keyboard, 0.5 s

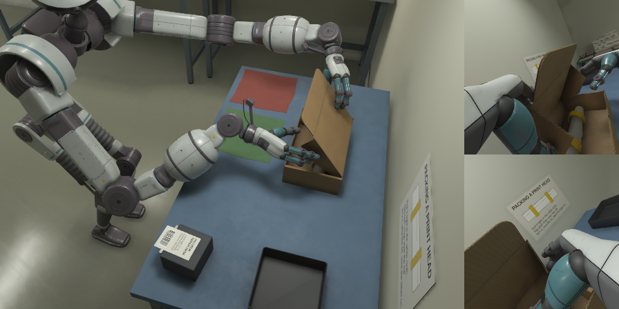R 234 930 901, 91 30 28, 30 -1 -96, 105, tips 21 -11 152, 30 127 154, 7 103 155. L 360 916 1102, -4 87 -50, -25 47 84, 71, tips 21 -12 154, 30 -104 155, 6 -101 154. Base. Camera 1939, 0 74 68, 100 0 0

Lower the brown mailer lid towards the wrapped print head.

R> a6 f17 w2 z2 middle -4 5 -2 L> a6 f17 w2 x3
